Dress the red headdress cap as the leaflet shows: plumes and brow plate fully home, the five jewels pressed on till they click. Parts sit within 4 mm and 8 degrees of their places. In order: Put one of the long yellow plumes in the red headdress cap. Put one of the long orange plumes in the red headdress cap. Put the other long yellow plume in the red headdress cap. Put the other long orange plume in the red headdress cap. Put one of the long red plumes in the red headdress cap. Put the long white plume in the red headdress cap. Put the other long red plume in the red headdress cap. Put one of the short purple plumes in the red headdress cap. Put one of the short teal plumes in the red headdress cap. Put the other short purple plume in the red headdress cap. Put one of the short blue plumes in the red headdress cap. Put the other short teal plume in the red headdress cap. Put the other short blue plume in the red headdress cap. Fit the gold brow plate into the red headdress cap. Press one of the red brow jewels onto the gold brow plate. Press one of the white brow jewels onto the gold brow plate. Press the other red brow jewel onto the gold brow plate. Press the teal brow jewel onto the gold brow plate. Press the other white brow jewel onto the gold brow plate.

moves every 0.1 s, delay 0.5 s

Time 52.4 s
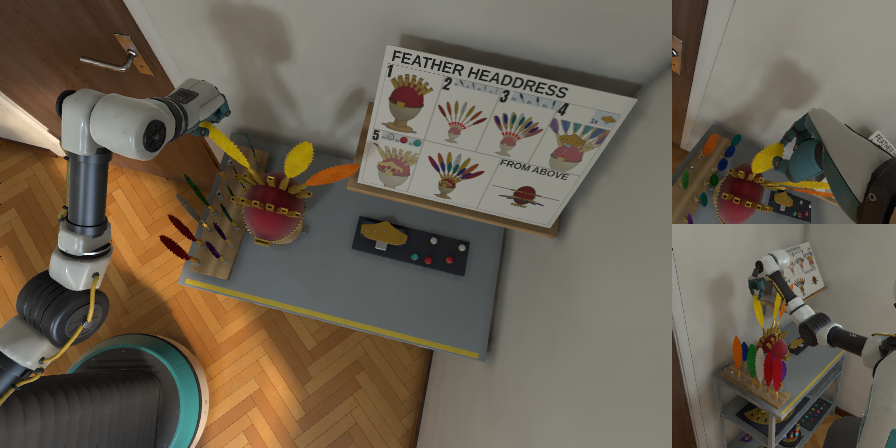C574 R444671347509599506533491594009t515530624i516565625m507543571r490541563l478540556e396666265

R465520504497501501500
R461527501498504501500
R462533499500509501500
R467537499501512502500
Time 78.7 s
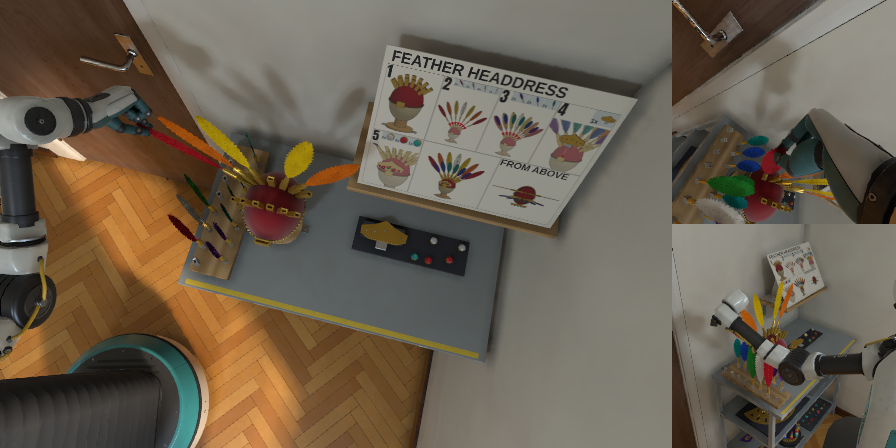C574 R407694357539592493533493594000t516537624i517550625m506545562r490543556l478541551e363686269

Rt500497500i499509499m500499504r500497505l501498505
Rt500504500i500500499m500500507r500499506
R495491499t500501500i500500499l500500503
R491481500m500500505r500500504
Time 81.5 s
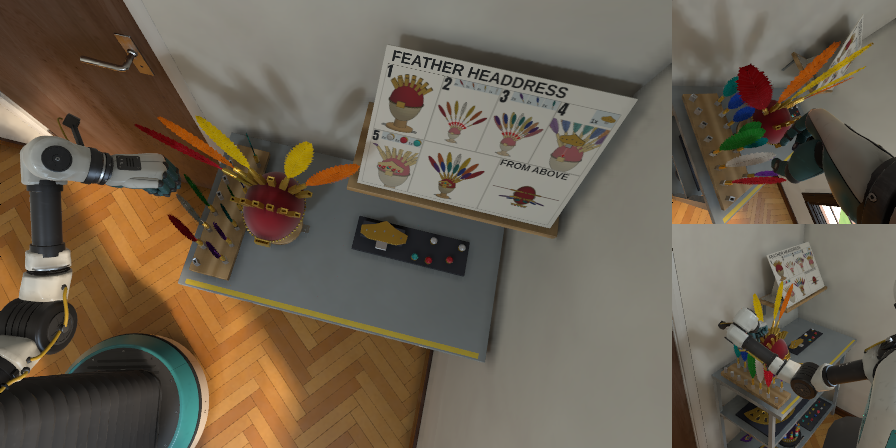C574 R415713330517597484594489534012t515528624i515566625m506543574r490540566l479539560e367701258

R501512497501501501500
R502515496
R502514496
R502512496
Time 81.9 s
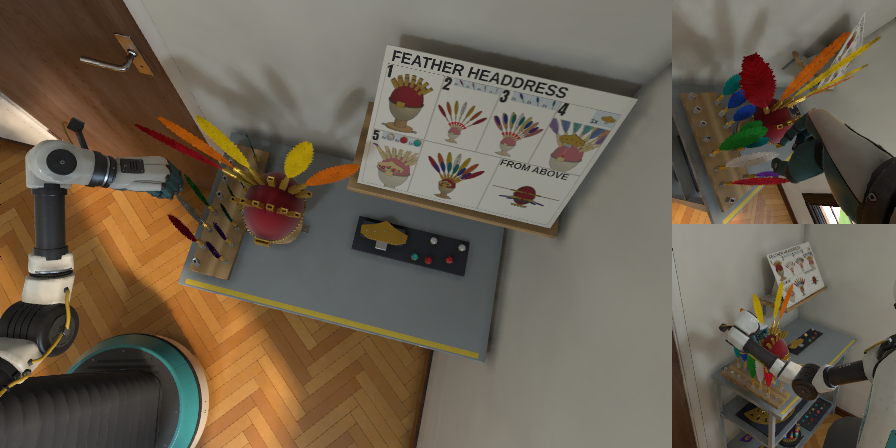C574 R415714330517597484594489534012t515528624i515566625m506543574r490540566l479539560e367701258

R501508497
hold
R499500499
Rt499505500i500496500
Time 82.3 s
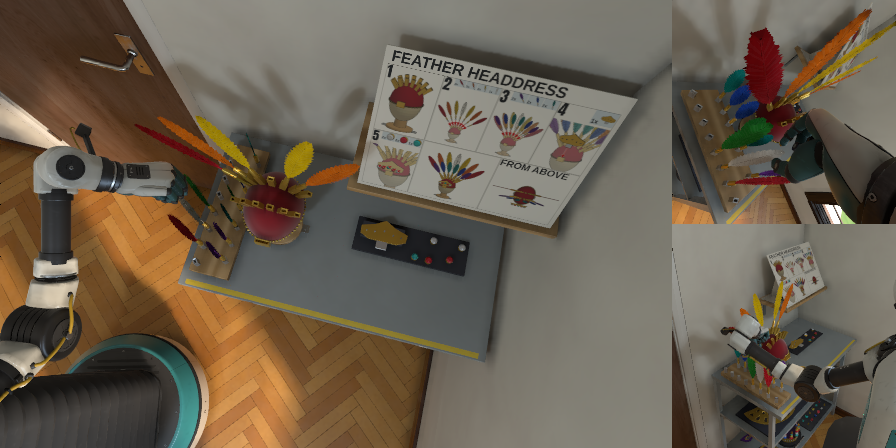C574 R416720329516598485594490533012t515528624i515566625m506543574r490540566l479539560e368704255

hold
Rt500505500i501495500
Rt500505500i500495500
Rt500505500i500495500
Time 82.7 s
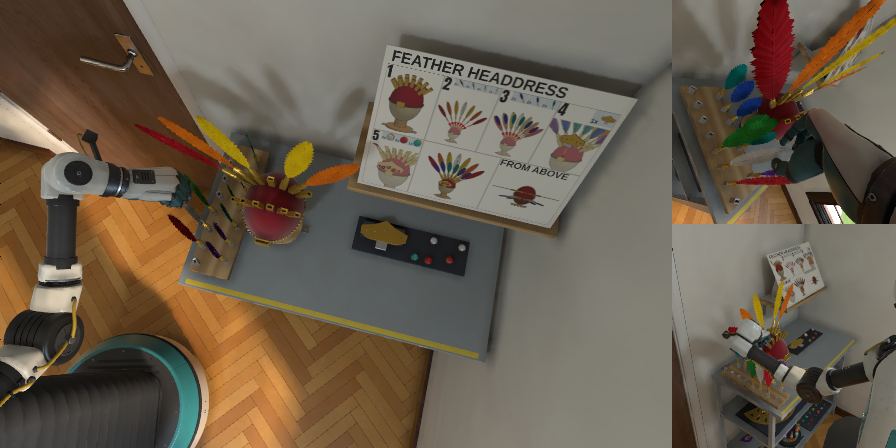C574 R416723329516597485594490533012t515528624i515566625m506543574r490540566l479539560e368705254

Rt500505500i500495500
Rt500505500i501495500
Rt500505500i501495500
Rt500505500i501495500
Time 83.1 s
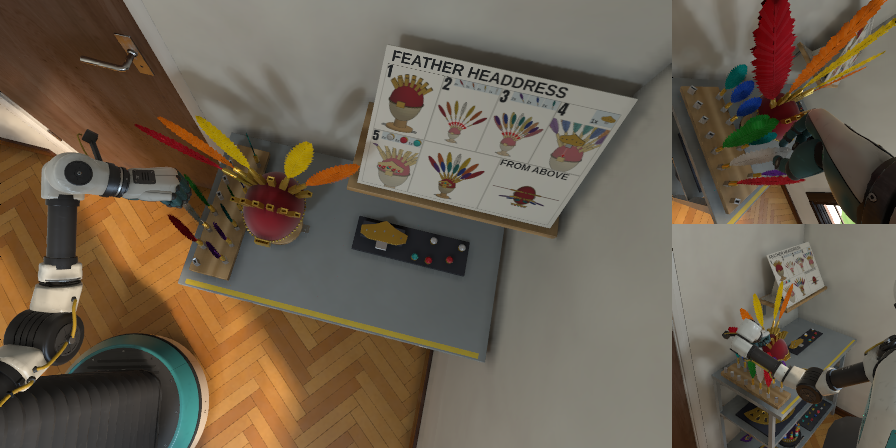C574 R416723329516597485594490533003t515534625i516560625m506544574r490540566l479539560e368705254

Rt500503498i500496498
Rt501507496i501492496m500500497r500500498l500501498
Rt502511495i502489495r500500497l500500497
Ri502490496m500500497l501500497
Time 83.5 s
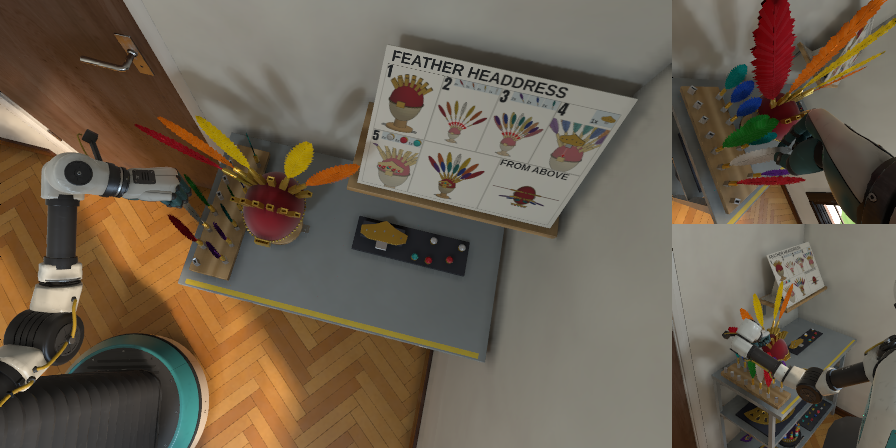C574 R416723329516597485594490533000t515539625i516555626m506544574r490540566l479539560e368705254

R499497499m500500497r500500497l501500497
R499491499m500500497r500500497
R499484499500500499500m500500497l500500498
R499481499m500500497r500500497l500500498
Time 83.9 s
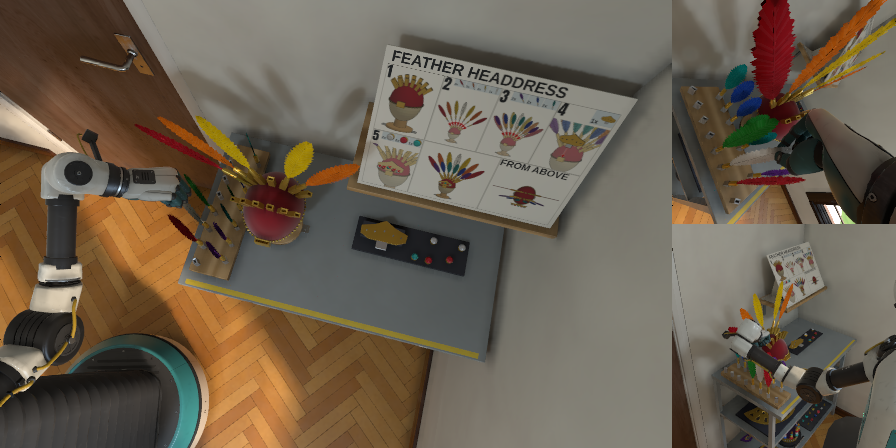C574 R416723329516597485594490533000t515540624i517553625m506544572r490540564l479539557e368705254

R499482499
R500481499m500500497r500501497l500501498
R501481498
R503478497m500500497r500501498
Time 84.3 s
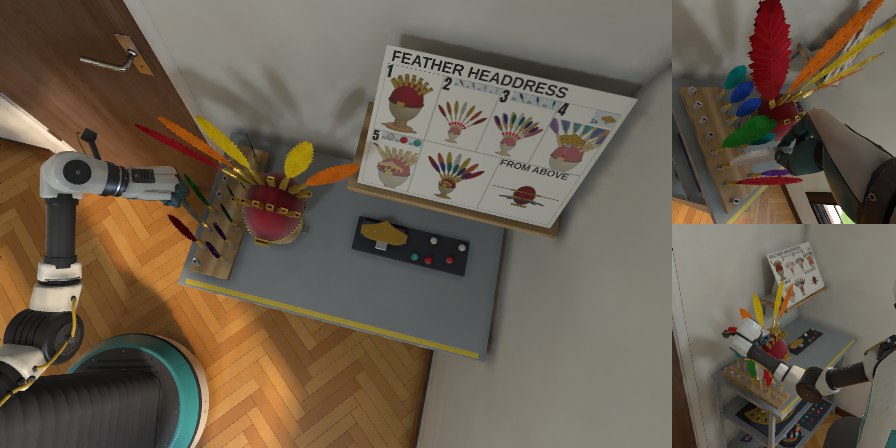C574 R416719329517597485594489533000t515540624i517553625m506544568r490540561l479539555e368704255

R505474497499499499500m500501498l500501499
R508466496498497499500
R510461496497494500500m500501499r499501499l500501499
R514455500499489501500
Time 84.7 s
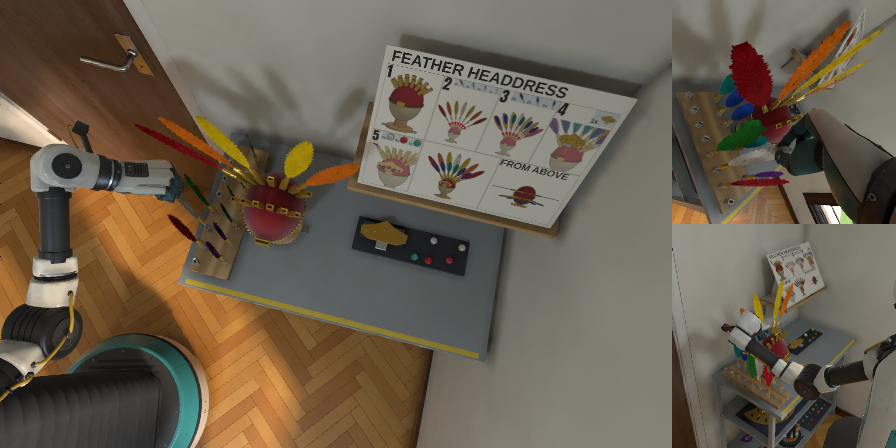C574 R417712329517597484594489533000t515540624i517553625m506544565r490541558l479540552e369702257

R516452505500485501500
R516454508501483501500
R514459511502482501500
R513463513503482502500
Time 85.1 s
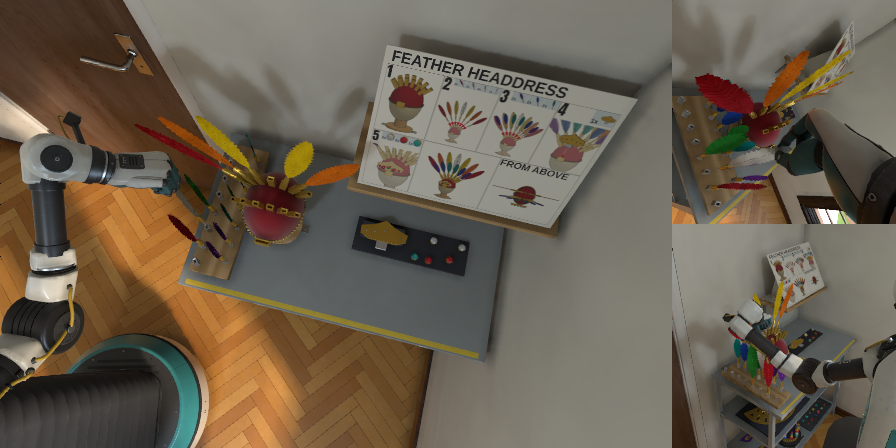C574 R421698328518597483591490539000t515540624i517553625m506545563r490542557l478541551e372697260

R514465514502482502500
R516467513502482501500
R518468512502482500500
R521471511501482500500
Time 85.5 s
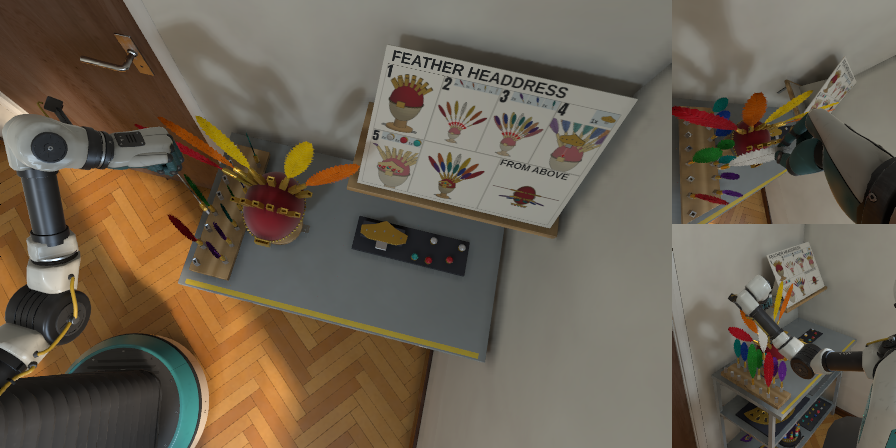C574 R428681332520597488580491559000t515540624i517553625m506545563r490542556l478541551e379687264

R524474509499482500500
R528479504496484500500
R531483500494486500500
R536487497495489499500
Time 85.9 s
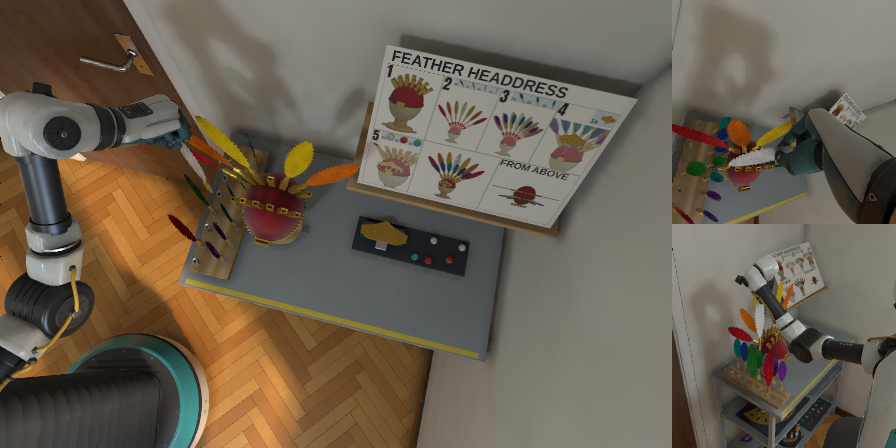C574 R435668339520598496562491578000t515540624i517553625m506545563r490542556l478541551e386675267

R539490496498492498500
R536494497502496498500
R529498498506499499500
R517504499507500499500
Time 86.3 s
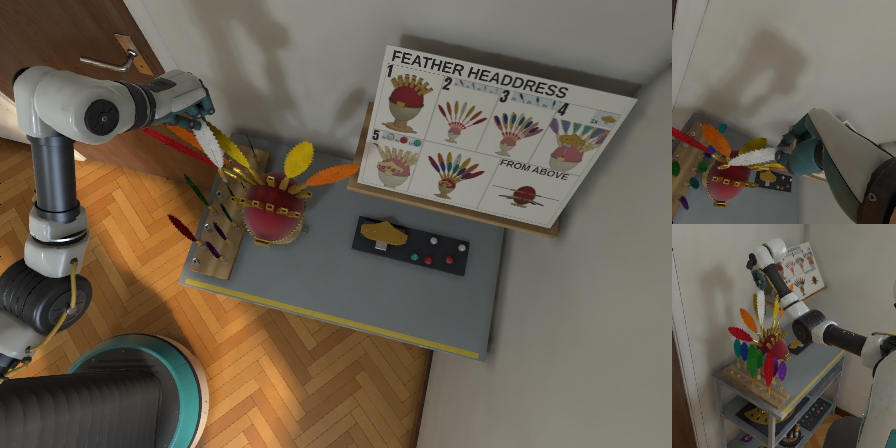C574 R448659341520598495541496591000t515540624i517553625m506545563r490542556l478541551e392658269

R507508499505501499500
R501506499503501499500
R499501499
hold
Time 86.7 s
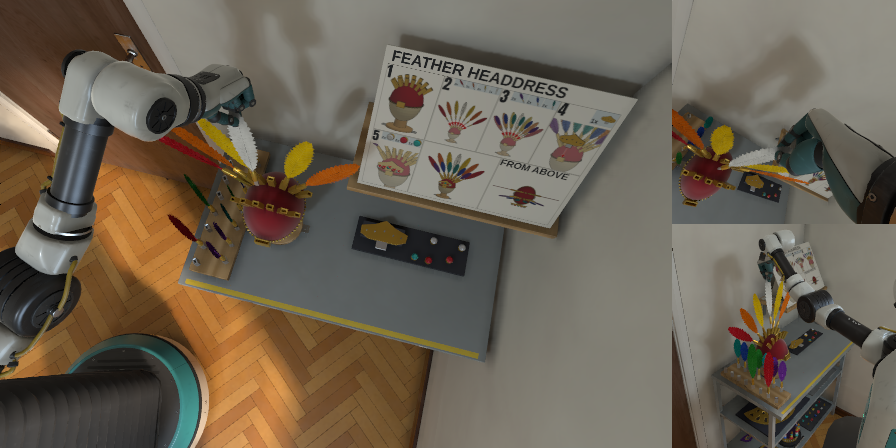C574 R464657341522598498534494594000t515540624i517553625m506545563r490542556l478541551e398645267

hold
hold
hold
R498499497
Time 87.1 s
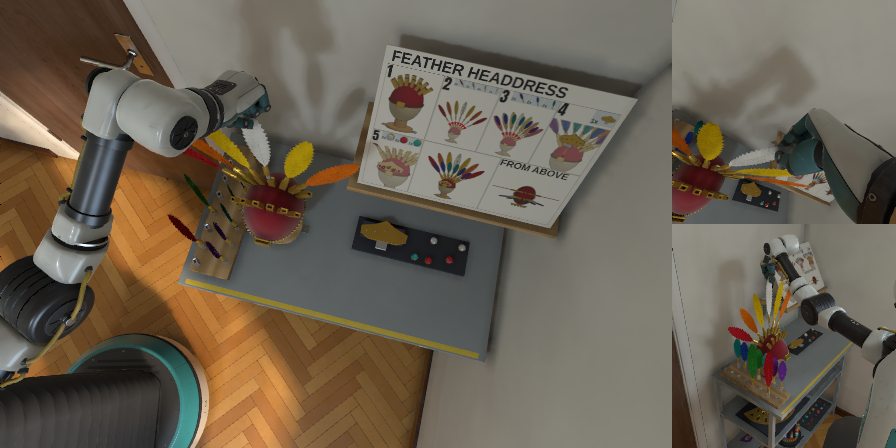C574 R466660342523597503534489593000t515540624i517553625m506545563r490542556l478541551e400650265

hold
hold
Rt503510497r500501499
hold
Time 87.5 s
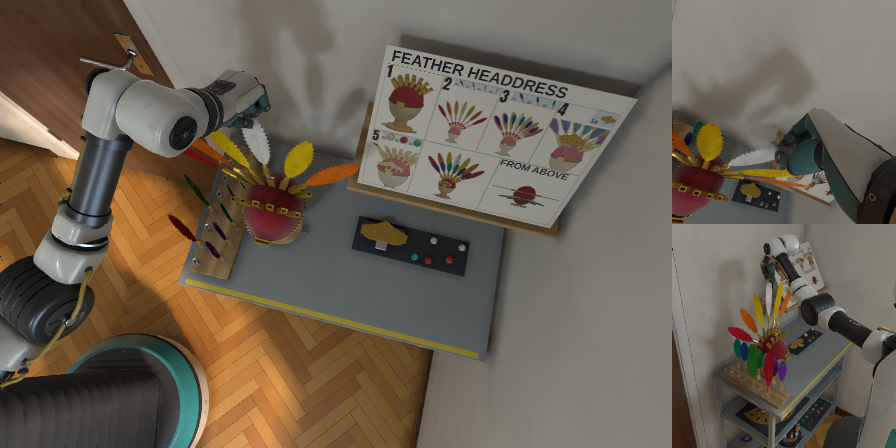C574 R466660342523597503534489593000t515540624i517553625m506545563r490542556l478541551e400650265

hold
R498499498
R500500499
R501502500
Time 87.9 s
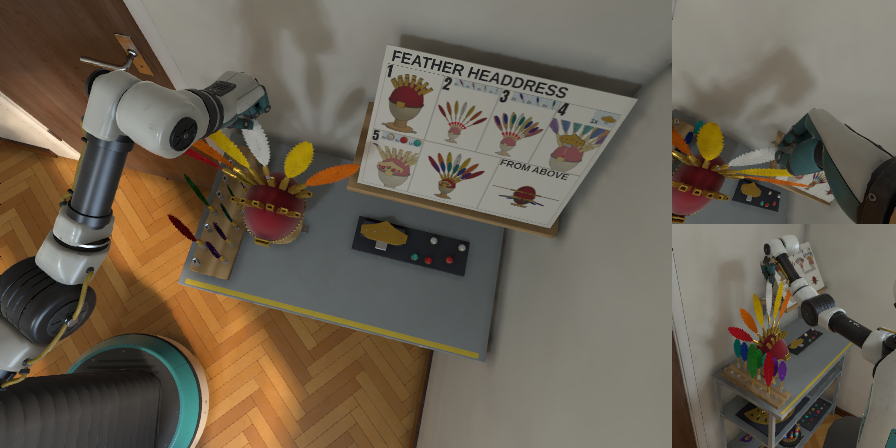C574 R466660341523597503534489593000t515540624i517553625m506545563r490542556l478541551e400650265

R500501500
R498501499
R498501498
R498502497
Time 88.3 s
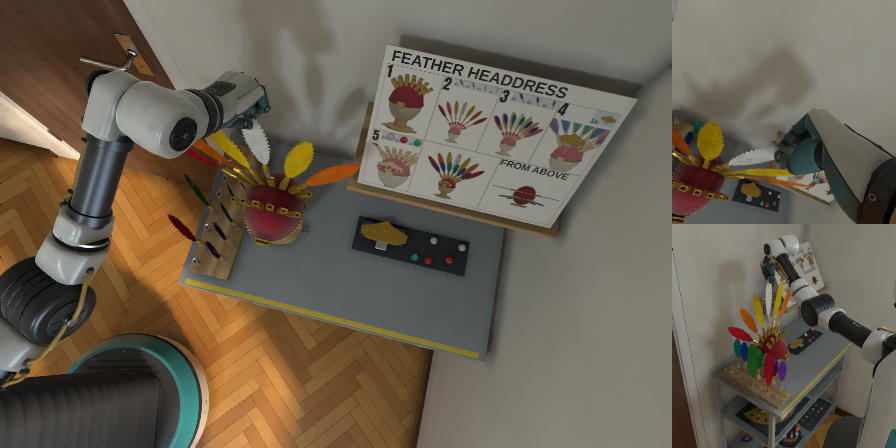C574 R466660342523597503534489593000t516540624i517553625m506545563r490543556l478542551e400650265

R498503497
R497503497501501500500
R497504497
R498504498500501499500
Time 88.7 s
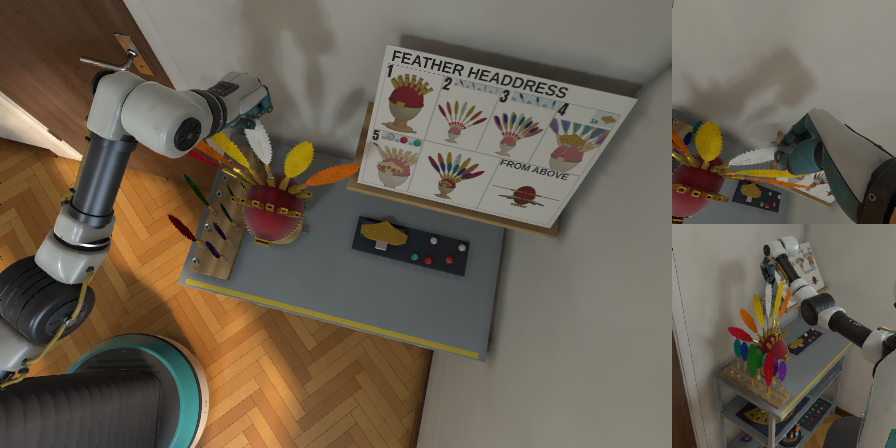C574 R467662342523597503534489593000t516540624i517553625m506545563r490543556l478542551e400650265

R498504498500502499500
R497504497
R497503497
R498503497500501500500
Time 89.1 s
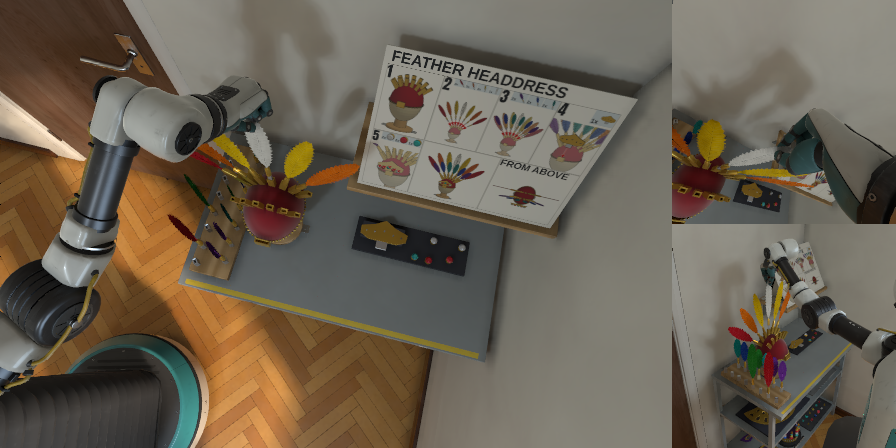C574 R466664342523597503535489593000t516540624i517553625m506545563r490543556l478542551e400654264

R498503497
R498504497501501500500
R498503498
R499502498
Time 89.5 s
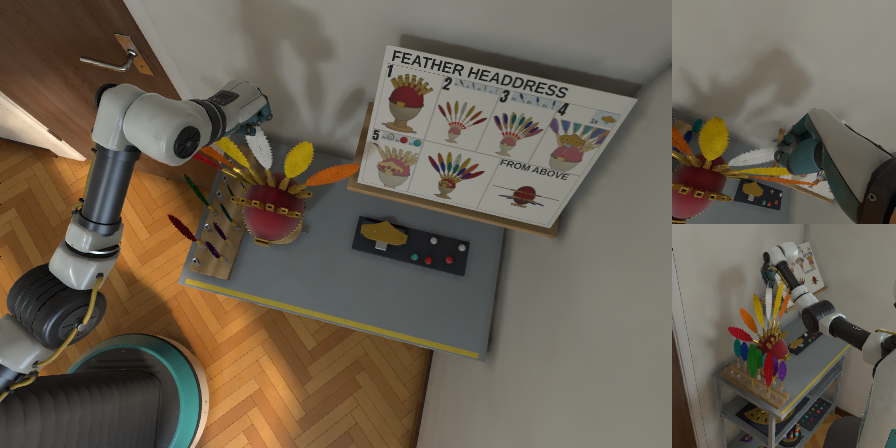C574 R466667342524597503537488592000t516540624i517553625m506545563r490543556l478542551e401657264

R498502498500501500500
R498501498
hold
R499498499
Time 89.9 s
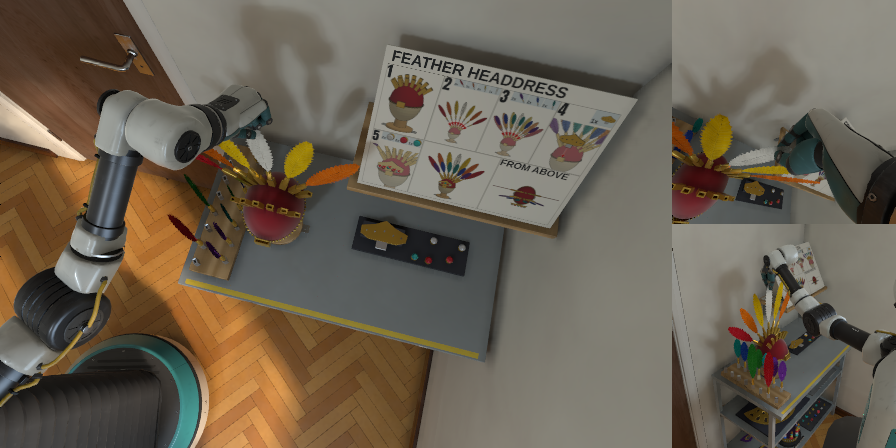C574 R466669341524597503538488592000t516540624i517553625m506545563r490543556l478542551e401660263

R499498499
hold
hold
hold
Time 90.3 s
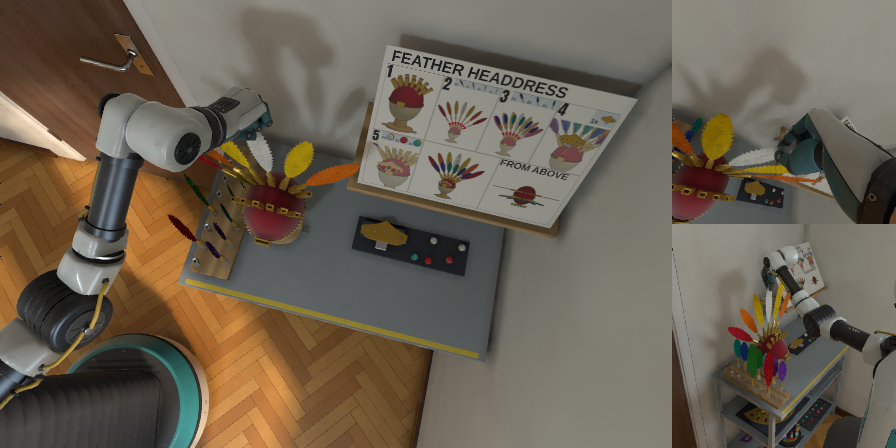C574 R466669341524597503539488591000t516541624i517553625m506545563r490543556l478542551e401661263

hold
Rt501507498i501493498
Rt500502499i500498499
Rt500499500i500501500
Rt501496500i500503500
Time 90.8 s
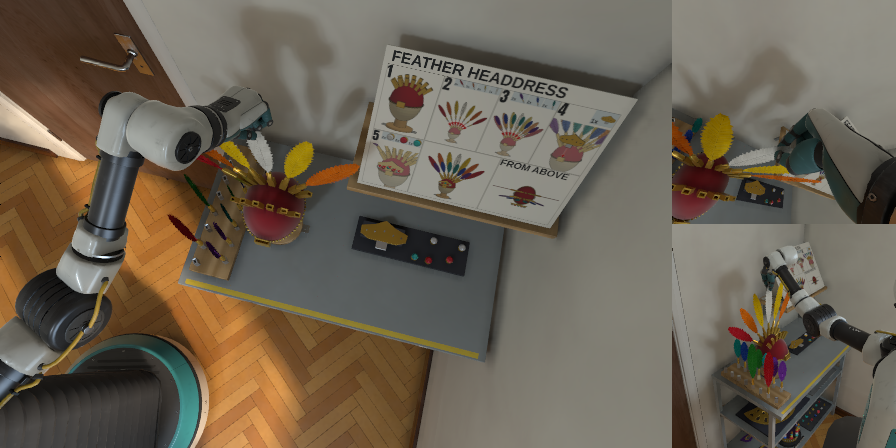C574 R466669341524597503539488591000t515540624i517554625m506545563r490543556l478542551e401661263

Rt501494500i500505500m500500501r500500501
Rt500492500i499508500m500501504r500499502l500499501
Ri498506500m500499507r500498506l501498505
Ri499503500m500498508r500499504l500499504
R497495498t499497500i499503500m500499505l500499503
R495486497r500498503l501498503
R493477498m500500502r500498504l501499503
